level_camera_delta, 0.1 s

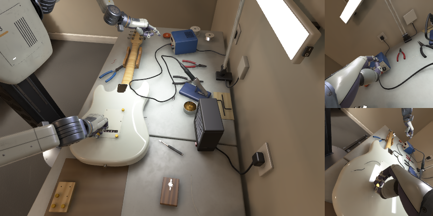R -258 634 361, 0 100 -1, 15 1 99, 3, tips 14 37 124, 23 54 125, 6 56 124, -10 43 56, -22 42 51. L -79 578 938, 36 93 9, -90 38 -22, 0, tips 33 -78 94, 29 -110 121, 5 -40 64, -10 -37 59, -22 -37 54. Base. Camera 716, 0 79 61, 100 0 0

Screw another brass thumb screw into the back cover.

R501501501501541500497t500507498i499497499m500494497r500500500l500500500 L501501500500500500500t500500500i500500500m500500500r500500500l500500500 B500500500
